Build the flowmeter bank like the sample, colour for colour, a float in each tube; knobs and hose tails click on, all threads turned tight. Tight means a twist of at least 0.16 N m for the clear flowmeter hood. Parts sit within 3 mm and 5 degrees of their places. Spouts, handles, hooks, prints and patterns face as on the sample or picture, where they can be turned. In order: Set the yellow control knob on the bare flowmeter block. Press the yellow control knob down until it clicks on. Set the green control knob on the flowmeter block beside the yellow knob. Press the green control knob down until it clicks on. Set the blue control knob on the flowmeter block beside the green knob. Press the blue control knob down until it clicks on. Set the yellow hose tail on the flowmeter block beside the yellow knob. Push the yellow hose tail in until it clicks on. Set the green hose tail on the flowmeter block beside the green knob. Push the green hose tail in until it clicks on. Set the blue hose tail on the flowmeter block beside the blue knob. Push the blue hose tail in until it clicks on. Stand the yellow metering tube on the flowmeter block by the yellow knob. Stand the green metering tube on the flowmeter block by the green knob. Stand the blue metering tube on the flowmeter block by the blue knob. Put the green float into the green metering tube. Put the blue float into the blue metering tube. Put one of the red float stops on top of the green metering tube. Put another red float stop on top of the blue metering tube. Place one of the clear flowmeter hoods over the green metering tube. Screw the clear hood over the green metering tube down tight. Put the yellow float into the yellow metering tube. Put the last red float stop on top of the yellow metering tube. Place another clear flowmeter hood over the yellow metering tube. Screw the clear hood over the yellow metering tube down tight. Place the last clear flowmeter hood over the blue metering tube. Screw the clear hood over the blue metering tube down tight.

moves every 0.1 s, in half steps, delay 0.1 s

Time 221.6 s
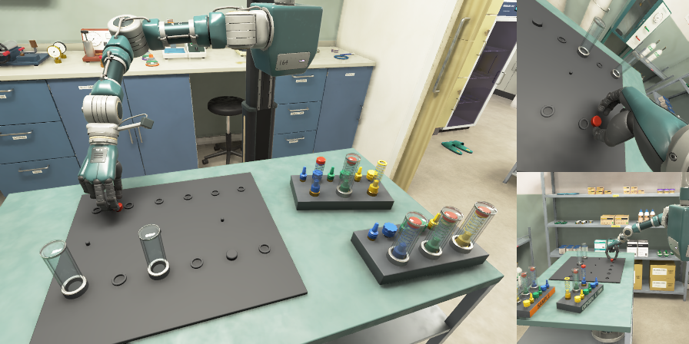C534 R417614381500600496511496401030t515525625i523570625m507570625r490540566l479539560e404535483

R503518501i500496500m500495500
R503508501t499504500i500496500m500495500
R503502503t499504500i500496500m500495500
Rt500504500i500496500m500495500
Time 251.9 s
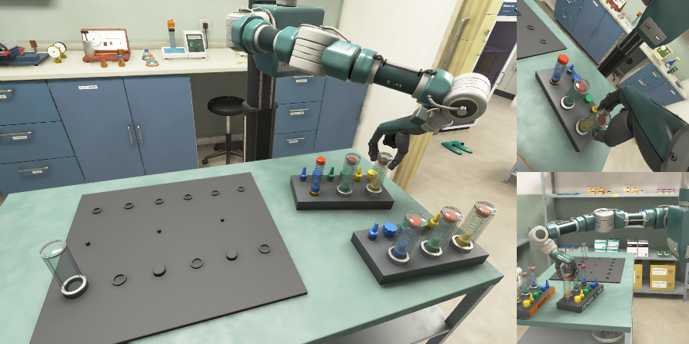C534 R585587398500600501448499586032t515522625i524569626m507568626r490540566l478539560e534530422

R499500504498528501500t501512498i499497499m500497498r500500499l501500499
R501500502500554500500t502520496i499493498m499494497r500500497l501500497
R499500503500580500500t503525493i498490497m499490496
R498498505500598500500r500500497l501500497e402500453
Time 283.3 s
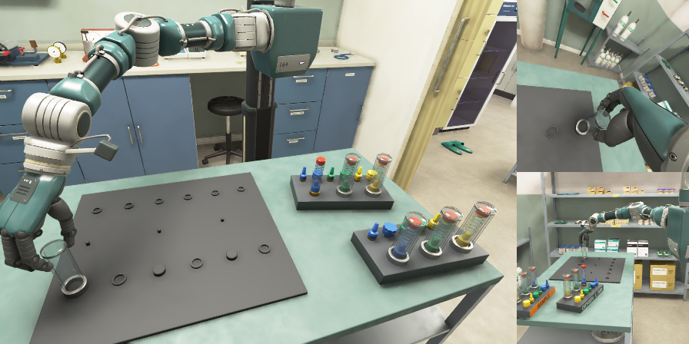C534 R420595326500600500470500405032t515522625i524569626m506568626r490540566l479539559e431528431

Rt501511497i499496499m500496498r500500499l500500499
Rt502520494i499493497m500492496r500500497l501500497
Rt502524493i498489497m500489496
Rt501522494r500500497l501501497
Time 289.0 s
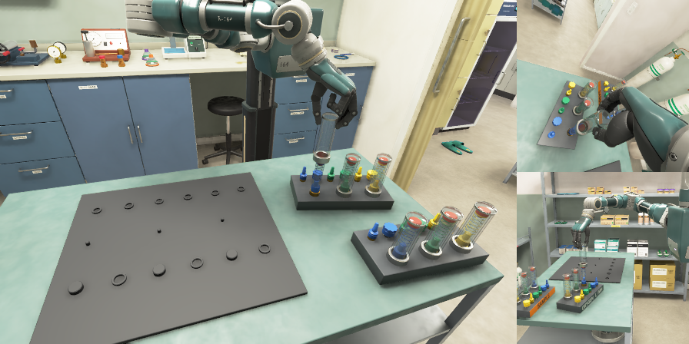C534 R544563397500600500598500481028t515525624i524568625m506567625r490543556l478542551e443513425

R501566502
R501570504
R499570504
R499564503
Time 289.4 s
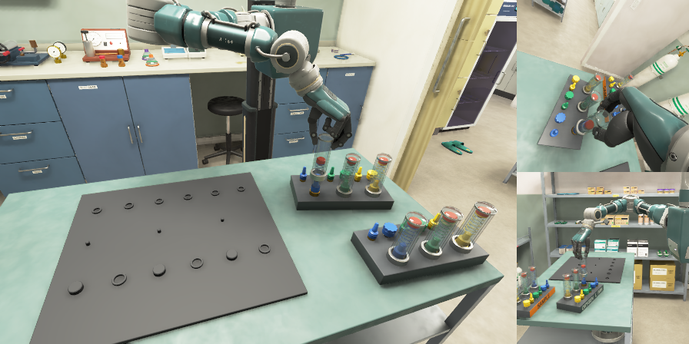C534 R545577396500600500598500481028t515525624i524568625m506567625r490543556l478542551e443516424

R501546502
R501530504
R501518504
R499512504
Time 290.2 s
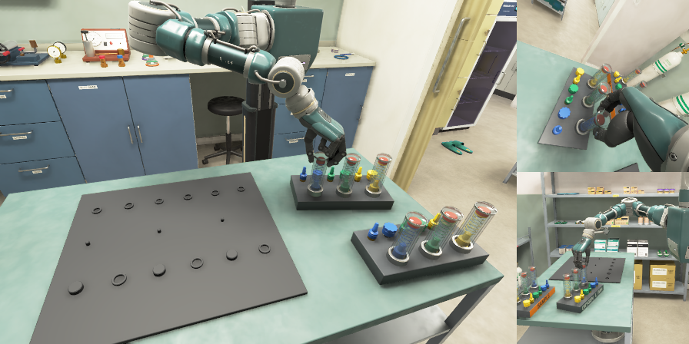C534 R544587396500600500598500481028t514525624i524568625m506567626r490543556l478542551e443521423

R500500506500548500500
R500500506501564502500
R502500506501572502500
R502500506500580500500
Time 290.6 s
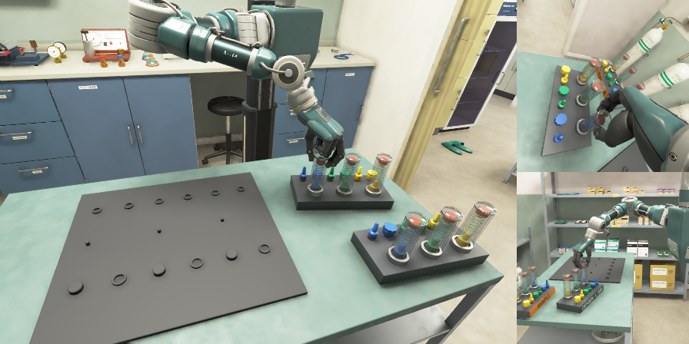C534 R544587396499600500586500449028t513525624i524568625m506568626r490543556l478542551e443520423

R502500506500590500500
R502502506500598500500
R502502506500602500500t505521494m499487495e581492464
R502500506500604500500
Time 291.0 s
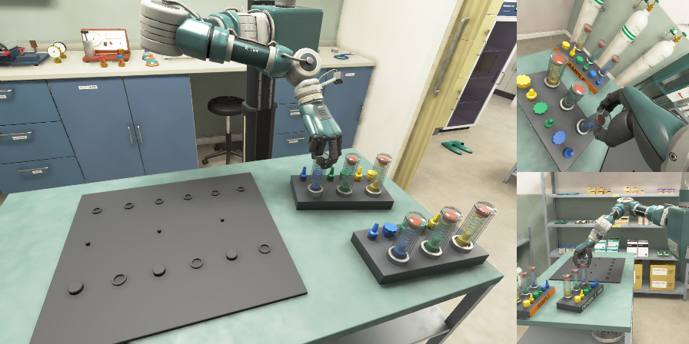C534 R544587396500600500538500408028t513525624i524568625m506568626r490543556l478542551e451520418

R504500505501604502500e598492467
R504502505501604502500
R502502506501602502500e597506480
R502502506503602501500i499488497m501489496e589488489
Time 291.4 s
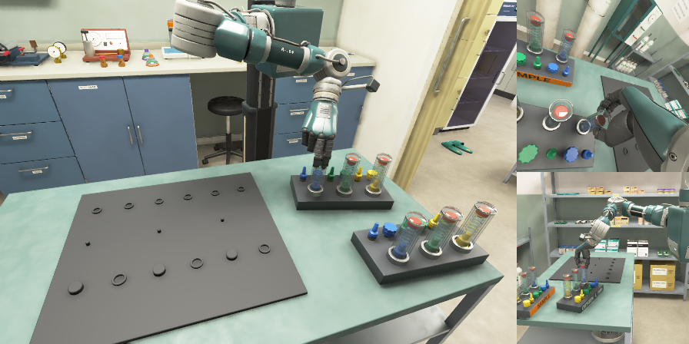C534 R544587396500600500466500406028t515525624i524568626m505567625r490543556l478542551e470519412

R504502505503602501500e590458499
R504502505501600502500e582450506
R504502505500590500500e564462508
R504502505500570500500e547476507
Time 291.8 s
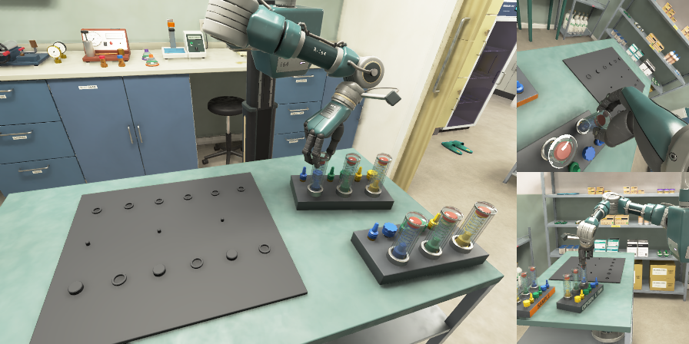C534 R544587396500600500413500450028t515525624i525568626m506567625r490543556l478542551e488513411

R504502505502538499500
R504500505502514499500
hold
R504502505500500500500
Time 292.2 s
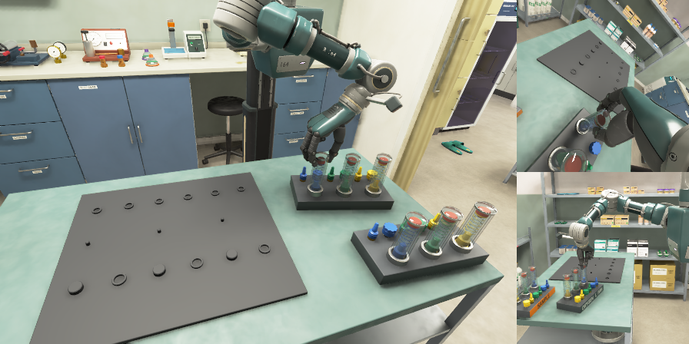C534 R544587396500600500404500473028t515525624i525568626m506567625r490543556l478542551e493509412

R501498504
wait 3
R503500503500498500500t501515497i498492498m500492498
R506502504500496500500t500504499i500498499m500497499
R506502504500496500500t500499500i500501500m500501500
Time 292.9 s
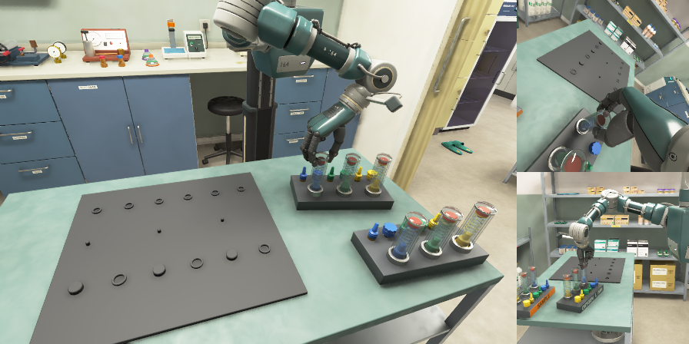C534 R544587396500600500404500472028t515525624i524568626m506567625r490543556l478542551e494509412

R504502505500492500500t500498500i500501500m500501500
R503502503499470498500t500498500i500501500m500501500
R503500503499446498500t500497500i500501500m500501500
R503500501500418500500t500494500i500505500m500506500r500499502l500499501e463482504
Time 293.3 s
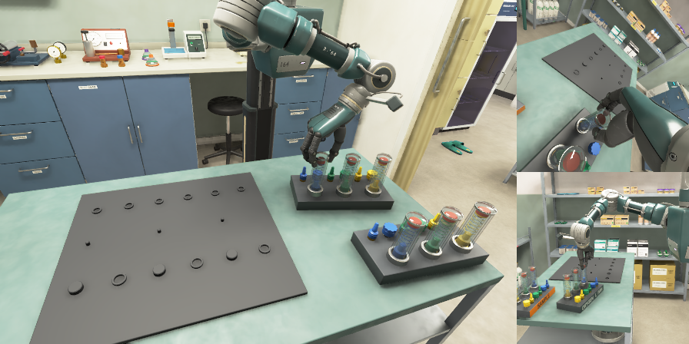C534 R544587396500600500407500463033t515523624i525571626m506570626r490543556l478542551e493509412

R503500501500400500500t500496500i499505499m500506499r500498504l500499502
R501498502500390500500m501504499r500497505l501498505e425482509
R499498504499388498500i499500500m500501500r500499506l501499503
R499498504497388499500m500499500l501498504e398498516
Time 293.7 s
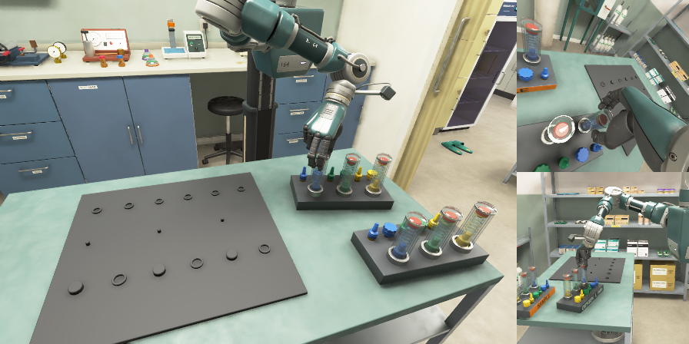C534 R545588396499600501450501414043t515519624i524576625m506576625r490541560l478541553e482505413

R499498504497390499500r500501503l501498503e384524518
R499498503498390501500r500500502
R499498503500390500500r500500502l500500502
R501498502500400500500
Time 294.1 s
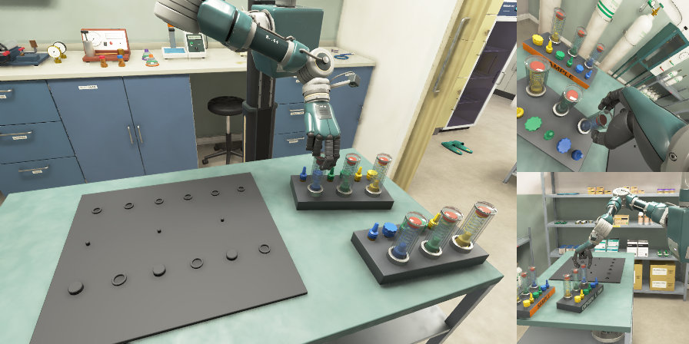C534 R544588397499600500527501404042t515518624i524576625m506576625r490541565l479538558e460508417

R501498502499412498500r500500501e441508526
R501500502499420498500
R502498499499428498500l500500501
R502500499500436500500
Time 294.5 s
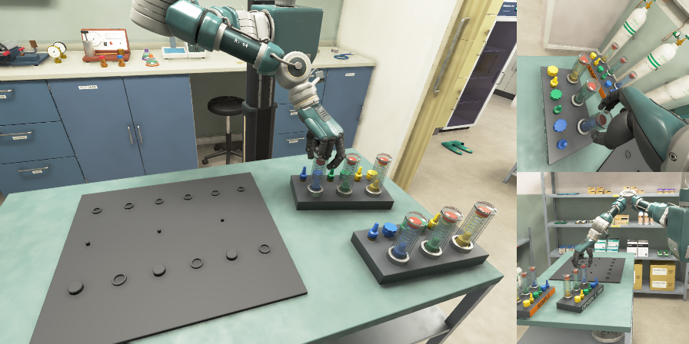C534 R544588397499600500581501441042t515518624i524575625m506576625r490541566l479539559e448510422

R500498500500438500500e487536498
R501500502500436500500e485562494
R498500501500432500500e494576489
R499498503500428500500e509574484
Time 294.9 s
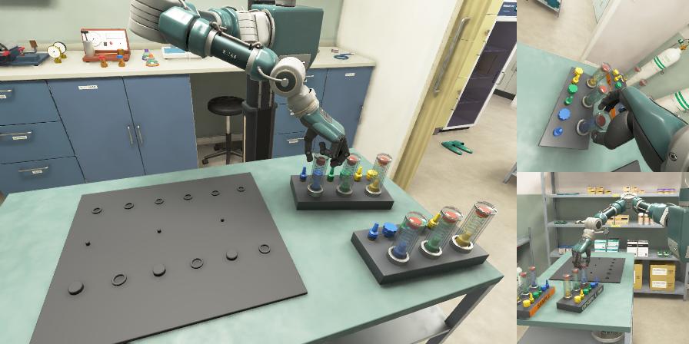C534 R544587396499600500599501483042t515518624i524575625m506576625r490541566l478539560e445516422

R499500504500416500500e525564481
R499502504498402501500
R503498503497390499500
R503494503499388498500e588516462
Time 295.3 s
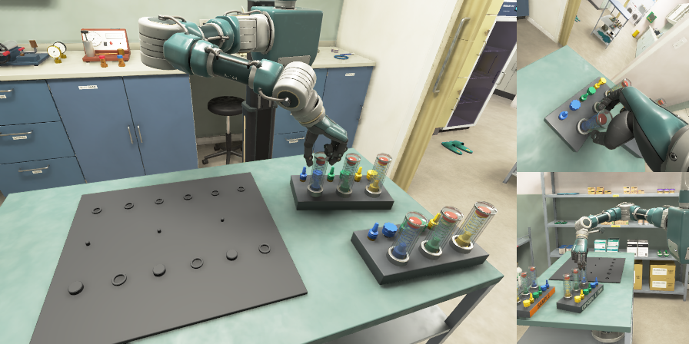C534 R544588396499600500591501541042t515518624i524575625m506576625r490541566l478539560e451529418

R501500504500388500500
R501500504499388503500e602498472
R501502504499386503500
R501498502498386501500
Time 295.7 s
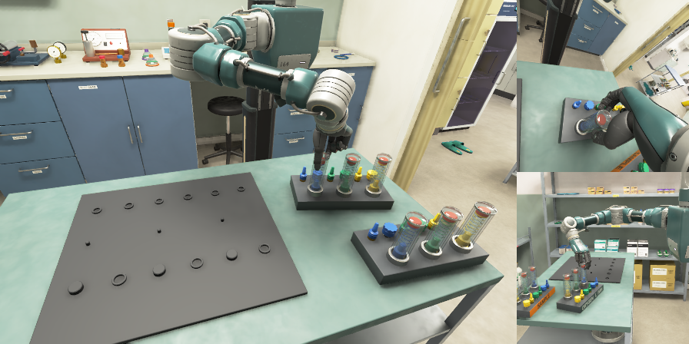C534 R544588396501600500534499594042t515518624i524575625m506576625r490541566l478539560e469531411

R499500503499388503500
R501498502497388503500
R501498502496394501500
R501498502496404501500
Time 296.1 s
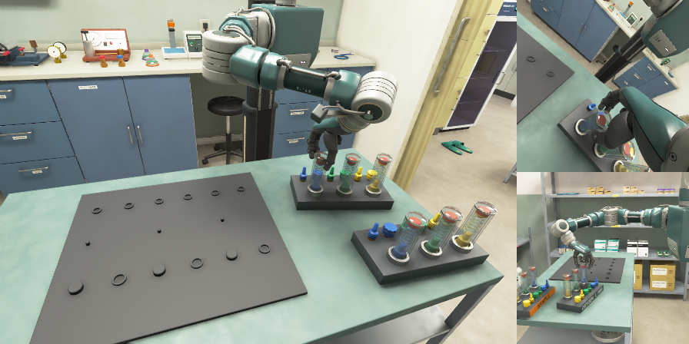C534 R544588397501600501456499590042t515518624i524575625m506576625r490541566l478539560e486531409

R501496502496434501500
R501498502497470503500e525428506
R500498500498492501500
hold
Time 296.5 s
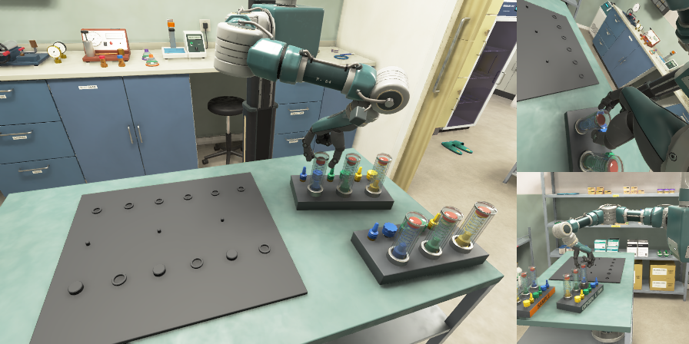C534 R544588397500600501419500559042t515518624i524575625m506576625r490541566l478539560e492524409

hold
hold
hold
R501500504500502500500t500503500i500496500m500497500
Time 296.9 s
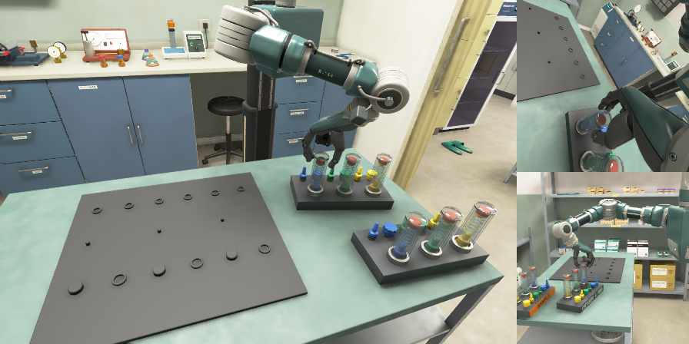C534 R544587396501600500419500559042t515518624i524575625m506576625r490541566l478539560e493521410

R501500504500504500500t500505500i500495500m500496500
R501498504500506500500i500495500m500496500
Rt500504500i500495500m500496500
R501498504498504501500t500504500i500495500m500496500
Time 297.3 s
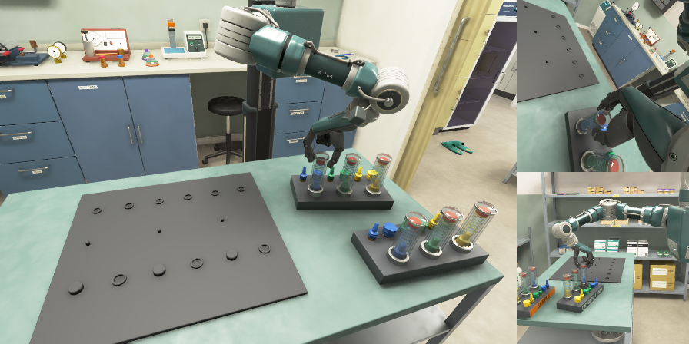C534 R544587396501600501421500561034t516522624i524570626m506571625r490541566l478539560e493521409

R501500504498510501500t500499500i500499500m500496500
R501500502500530500500m500496501
R501500502500554500500m500498500e487508498
R499500503500580500500t500510499i499494499m500497499r500500499l501500499
